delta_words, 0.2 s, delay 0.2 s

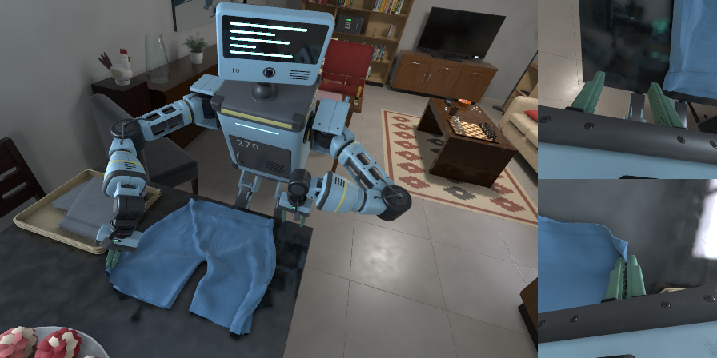R -415 774 526, -31 90 -31, -93 -35 -10, 2. L 164 754 747, 5 99 14, -95 0 31, 60. Base. Camera 1610, 6 60 80, 100 -10 0

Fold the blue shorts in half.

R left 6 down 23 near 1 cw 2 tipleft 7 close 2 L right 0 B500500500
